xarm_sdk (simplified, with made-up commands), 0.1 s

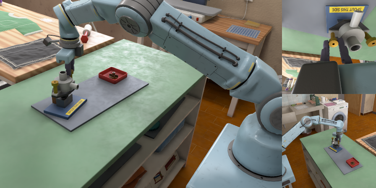R 731 34 137, 0 0 -100, -43 90 0, 22. Base. Camera 72 658 586, 43 -74 -52, -84 -54 9
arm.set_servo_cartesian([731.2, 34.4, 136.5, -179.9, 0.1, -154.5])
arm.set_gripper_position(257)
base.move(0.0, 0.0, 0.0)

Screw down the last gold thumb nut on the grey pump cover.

arm.set_servo_cartesian([726.0, 33.5, 136.5, -179.9, 0.1, -180.7])
arm.set_gripper_position(190)
base.move(0.0, -0.2, 0.0)
